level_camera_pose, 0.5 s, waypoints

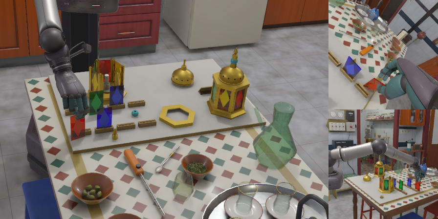R -199 923 1338, 6 100 -8, 57 -10 -81, 16, tips 15 31 124, 24 62 125, 6 62 125, -10 40 66, -21 39 59. Camera 1039, 4 55 83, 100 -8 0
R450731585506600492557490419016t500500500i500500500m500500500r500500500l500500500

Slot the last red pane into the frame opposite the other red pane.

R450737585506600492557490419003t500507500i500492500m500491500
